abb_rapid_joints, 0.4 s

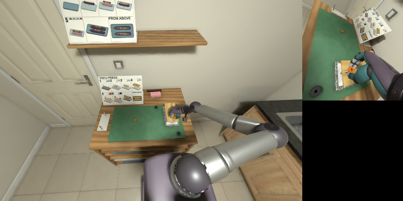R joints 73 84 64 105 -64 31 -43, 482 -67 136, 0 0 -100, 57 82 0, 14, tips 16 33 124, 24 62 125, 6 62 125, -10 42 56, -22 41 51. Torso joints 913. Base. Camera 18 148 934, 63 -3 -77, -5 -100 0
MoveAbsJ [72.6,84.4,63.5,105.5,-64.4,31.4,-43.0], vmax, fine, tool0;
g_MoveTo 14.4;
Set_thumb [15.6,32.6,123.8];
Set_index [23.8,62.0,124.6];
Set_middle [6.3,61.9,124.9];
Set_ring [-9.9,42.2,55.9];
Set_little [-21.8,41.5,50.8];
Set_torso [913.4];
Set_base [0.0,0.0,0.0];

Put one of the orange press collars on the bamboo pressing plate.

MoveAbsJ [72.2,85.3,62.4,104.9,-65.0,30.4,-43.4], vmax, fine, tool0;
g_MoveTo 0.0;
Set_thumb [16.0,43.9,120.3];
Set_index [22.6,58.1,123.5];
Set_middle [5.9,55.3,122.3];
Set_ring [-10.1,42.4,55.7];
Set_little [-21.3,41.1,51.1];
